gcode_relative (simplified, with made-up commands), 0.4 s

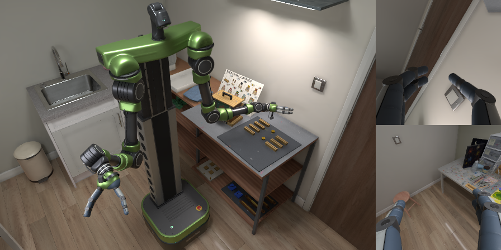R 473 -557 458, 71 -50 -50, -57 -82 0, 126, tips 0 -75 146, 12 74 147, -12 74 147. L 359 779 252, 86 50 6, -44 80 -40, 39, tips 0 29 146, 12 -28 147, -12 -27 147. Base. Camera 1136 -629 1331, -64 45 -63, 60 80 -4

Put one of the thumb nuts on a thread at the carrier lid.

T2 G91 G1 X13.7 Y-8.4 Z-46.2 A-2.8 B15.0 C-6.3 S39.6
